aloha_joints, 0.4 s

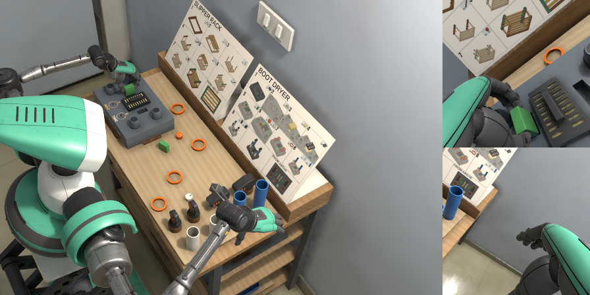R joints 57 106 -21 115 100 -74 20, 431 -411 1105, 0 0 -100, 100 0 0, 96, tips 15 -12 123, 21 106 124, 4 106 125, -13 107 122, -28 104 102. L joints 134 102 -125 107 78 -53 9, 473 488 885, 0 0 -100, -100 0 0, 35, tips 15 -21 124, 23 -71 125, 7 -71 125, -10 -43 56, -22 -42 51. Torso joints 203. Base. Camera -104 -943 2378, 38 51 -77, 84 -54 5
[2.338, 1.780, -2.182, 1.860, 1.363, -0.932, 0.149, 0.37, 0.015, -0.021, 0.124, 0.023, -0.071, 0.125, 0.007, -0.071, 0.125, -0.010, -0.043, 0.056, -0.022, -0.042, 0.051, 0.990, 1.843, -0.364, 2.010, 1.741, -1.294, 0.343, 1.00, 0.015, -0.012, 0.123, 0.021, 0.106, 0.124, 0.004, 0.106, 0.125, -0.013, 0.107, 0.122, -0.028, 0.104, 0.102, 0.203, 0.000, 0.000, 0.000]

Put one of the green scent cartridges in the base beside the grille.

[2.331, 1.787, -2.186, 1.869, 1.352, -0.911, 0.133, 0.22, 0.016, -0.034, 0.121, 0.023, -0.064, 0.123, 0.006, -0.063, 0.123, -0.010, -0.043, 0.056, -0.021, -0.042, 0.051, 0.990, 1.843, -0.364, 2.010, 1.740, -1.294, 0.343, 1.00, 0.015, -0.012, 0.123, 0.021, 0.106, 0.124, 0.004, 0.106, 0.125, -0.013, 0.107, 0.122, -0.028, 0.104, 0.102, 0.203, 0.000, 0.000, 0.000]
